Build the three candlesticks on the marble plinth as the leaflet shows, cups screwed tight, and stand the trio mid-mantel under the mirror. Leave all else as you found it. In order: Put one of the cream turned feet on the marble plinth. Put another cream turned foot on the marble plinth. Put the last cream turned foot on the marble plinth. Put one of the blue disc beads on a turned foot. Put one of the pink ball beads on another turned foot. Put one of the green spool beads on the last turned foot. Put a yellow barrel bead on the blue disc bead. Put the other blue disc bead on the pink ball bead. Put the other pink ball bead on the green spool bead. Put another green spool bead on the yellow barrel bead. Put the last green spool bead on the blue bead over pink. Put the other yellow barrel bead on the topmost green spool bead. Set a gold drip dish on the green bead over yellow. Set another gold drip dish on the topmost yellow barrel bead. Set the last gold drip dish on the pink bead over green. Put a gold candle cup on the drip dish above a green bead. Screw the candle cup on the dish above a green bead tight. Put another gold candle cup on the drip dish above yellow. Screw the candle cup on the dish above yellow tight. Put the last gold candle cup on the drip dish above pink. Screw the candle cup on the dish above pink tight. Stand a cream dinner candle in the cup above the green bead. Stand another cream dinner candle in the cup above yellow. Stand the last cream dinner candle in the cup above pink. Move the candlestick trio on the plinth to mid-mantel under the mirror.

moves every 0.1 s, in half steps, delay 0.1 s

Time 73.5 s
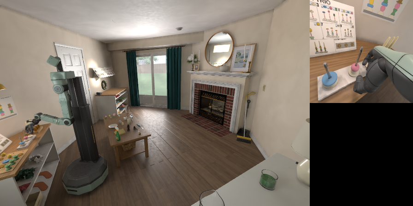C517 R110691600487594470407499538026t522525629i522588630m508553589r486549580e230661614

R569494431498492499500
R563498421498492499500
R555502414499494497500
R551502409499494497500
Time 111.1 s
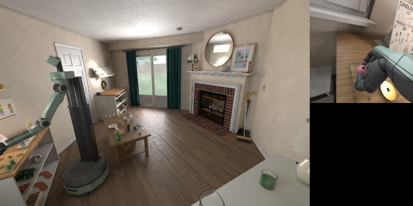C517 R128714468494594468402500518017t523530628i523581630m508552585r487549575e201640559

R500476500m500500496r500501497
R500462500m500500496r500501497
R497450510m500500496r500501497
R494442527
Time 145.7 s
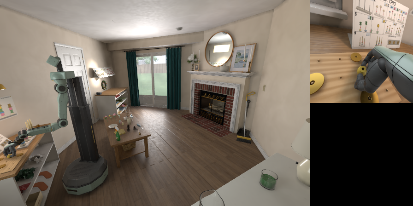C517 R122714523494594468402500518014t522532628i523578630m508553589r487548579e217659602

R500496500t501508498i502491497m500500496r500500497
R500490500m500500496r500500497
R500478500t500508497m500500496r500500497
R500468500m500500496r500501497
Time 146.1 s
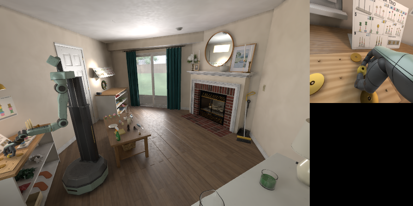C517 R122713523494594468402500518013t523533629i524578631m508553583r487549574e217659602

R499452506m500500496r500501497
R495436518500502500500
R487430536501504498500i501490496m500501497r500501497
R479434557501506498500
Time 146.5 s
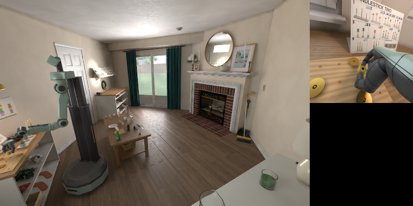C517 R122703525494594468402500518013t523533629i524578631m508553578r487549571e217659602

R476438571500508500500
R475440578500508500500r500502499
R472440578502508501500
R473442577503508499500
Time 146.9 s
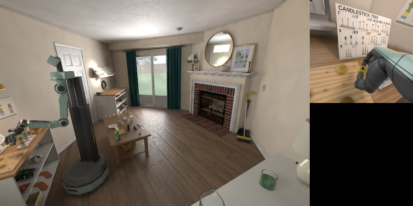C517 R117689539492594468403500523014t523533629i523578631m508554576r487551568e218660605

R472446578501508498500
R470448582500508500500
R470452586502510501500
R470458586502510501500
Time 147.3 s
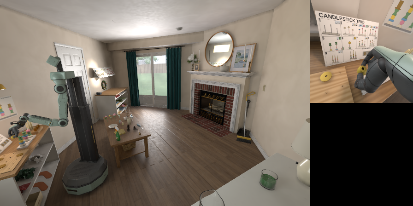C517 R111676557491594468404500529014t523533629i523578631m508554576r487552568e216660607

R470464586502508501500
R468468590503508499500
R468472590501508498500
R470476586500508500500
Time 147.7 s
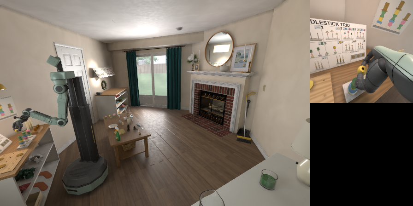C517 R104668576489595469406500535014t523533629i523578631m508554576r487552568e211659608

R476482576502508501500
R480488560502506501500
R486502538
R492514518
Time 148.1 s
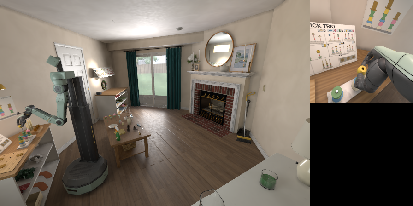C517 R098664593487594470408500540014t523533629i523578631m508554576r487552568e207658611

R499516506502502501500
R502508501
hold
hold
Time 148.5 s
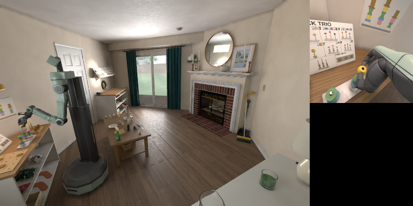C517 R097667596487595470409500541014t523533629i523578631m508554576r487552568e207658612

hold
hold
R500506500
R502510501499500502500
R502512501
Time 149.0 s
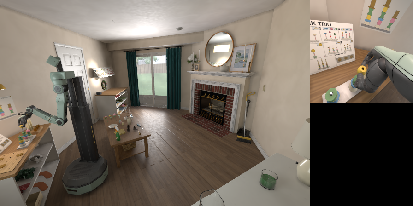C517 R097667596486595471409500541014t523533629i523578631m508554576r487552568e208658612

R500512500
R500514500
R500518500
R500530500
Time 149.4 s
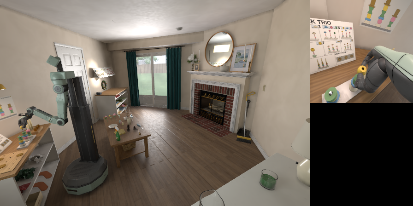C517 R097670596486594470409499541014t523533629i523578631m508554576r487552568e210659612

R500538500
R502538501
R500530500
R500522500
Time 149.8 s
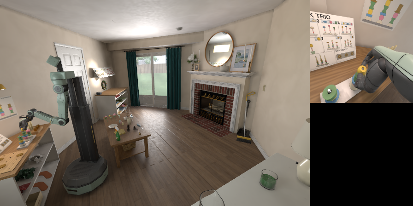C517 R097677596486594470409499541014t523533629i523578631m508554576r487552568e213659612

R500516500t500506498i501492497
R500508500t500502499i500497499
Rt500499500i500501500
hold
